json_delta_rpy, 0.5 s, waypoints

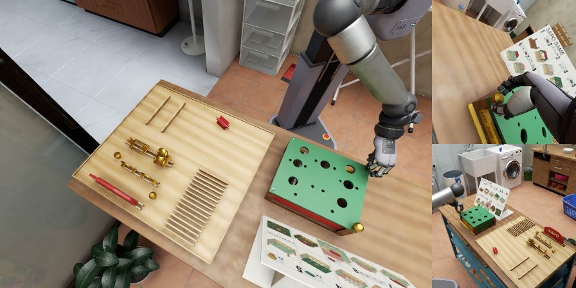R 477 -240 120, -1 0 -100, 94 -35 -1, 29, tips 13 19 105, 20 60 106, 5 60 106, -8 34 55. Base. Camera 605 -759 748, -47 11 -88, 27 96 -3

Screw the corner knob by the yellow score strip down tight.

{"arm": {"position": {"x": -0.6, "y": 1.2, "z": 0.7}, "rotation": {"roll": 0.2, "pitch": -0.9, "yaw": 39.7}, "thumb": {"thumb_x": -0.3, "thumb_y": 0.4, "thumb_z": 0.3}, "index": {"index_x": 0.0, "index_y": -0.8, "index_z": 0.0}, "middle": {"middle_x": 0.0, "middle_y": -0.1, "middle_z": 0.5}, "ring": {"ring_x": -0.5, "ring_y": -0.5, "ring_z": -0.5}}, "base": {"forward": 0.1, "left": 0.0, "turn_left": 0.0}}
